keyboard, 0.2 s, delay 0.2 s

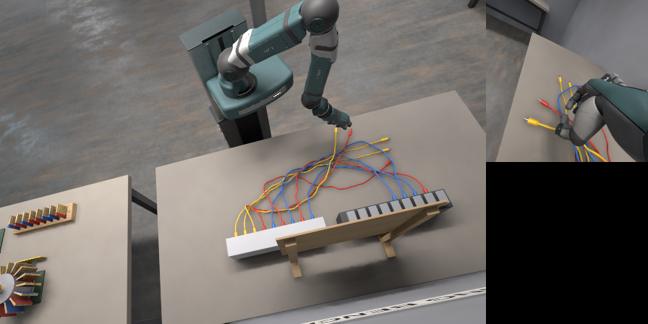R 218 1070 659, 4 99 12, 92 1 -39, 5, tips 18 32 106, 18 62 108, 6 43 74. Base. Camera 2004, -17 89 43, 98 18 0

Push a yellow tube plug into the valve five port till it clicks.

> w2 q1
